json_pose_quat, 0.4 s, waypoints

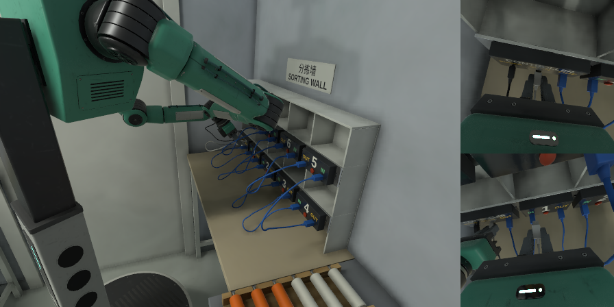R 625 -111 170, 47 -32 -82, -57 -82 0, 15. L 739 -20 110, 48 -32 -82, -56 -83 0, 15. Base. Camera -240 -762 605, 71 57 -42, 63 -77 1
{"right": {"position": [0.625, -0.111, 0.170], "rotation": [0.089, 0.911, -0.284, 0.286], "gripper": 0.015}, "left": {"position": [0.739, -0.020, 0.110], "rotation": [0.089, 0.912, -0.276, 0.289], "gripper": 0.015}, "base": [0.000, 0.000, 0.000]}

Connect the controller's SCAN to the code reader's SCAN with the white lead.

{"right": {"position": [0.625, -0.111, 0.169], "rotation": [0.089, 0.911, -0.286, 0.283], "gripper": 0.000}, "left": {"position": [0.755, -0.029, 0.107], "rotation": [0.089, 0.911, -0.275, 0.294], "gripper": 0.000}, "base": [0.000, 0.000, -0.001]}
